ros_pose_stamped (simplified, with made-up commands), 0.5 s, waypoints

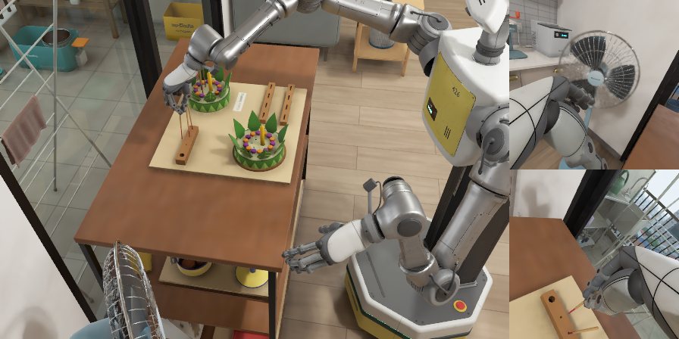R 860 -243 192, 0 0 -100, 98 18 0, 0, tips 18 47 135, 26 56 135, 7 55 135, -10 43 70. L 600 341 228, 50 -53 -68, -78 -62 -9, 104, tips 9 10 133, 25 -112 135, 7 -113 135, -11 -113 131. Camera 793 961 1155, -9 -68 -73, -99 16 -3
right_pose: {position: {x: 0.8597, y: -0.2430, z: 0.1918}, orientation: {x: -0.640, y: -0.769, z: -0.001, w: 0.000}}
right_gripper: {position: 0.0000}
right_thumb: {thumb_x: 0.0179, thumb_y: 0.0467, thumb_z: 0.1347}
right_index: {index_x: 0.0259, index_y: 0.0562, index_z: 0.1350}
right_middle: {middle_x: 0.0072, middle_y: 0.0547, middle_z: 0.1347}
right_ring: {ring_x: -0.0104, ring_y: 0.0431, ring_z: 0.0700}
left_pose: {position: {x: 0.6004, y: 0.3414, z: 0.2284}, orientation: {x: 0.817, y: -0.415, z: 0.376, w: 0.136}}
left_gripper: {position: 0.1037}
left_thumb: {thumb_x: 0.0088, thumb_y: 0.0099, thumb_z: 0.1331}
left_index: {index_x: 0.0249, index_y: -0.1124, index_z: 0.1349}
left_middle: {middle_x: 0.0065, middle_y: -0.1127, middle_z: 0.1353}
left_ring: {ring_x: -0.0114, ring_y: -0.1132, ring_z: 0.1313}

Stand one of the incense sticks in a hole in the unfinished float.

right_pose: {position: {x: 0.8409, y: -0.2403, z: 0.2163}, orientation: {x: -0.616, y: -0.787, z: 0.002, w: 0.006}}
right_thumb: {thumb_x: 0.0177, thumb_y: 0.0481, thumb_z: 0.1341}
right_index: {index_x: 0.0258, index_y: 0.0560, index_z: 0.1348}
right_middle: {middle_x: 0.0072, middle_y: 0.0538, middle_z: 0.1347}
right_ring: {ring_x: -0.0104, ring_y: 0.0432, ring_z: 0.0703}
left_pose: {position: {x: 0.6007, y: 0.3413, z: 0.2282}, orientation: {x: 0.817, y: -0.415, z: 0.376, w: 0.136}}
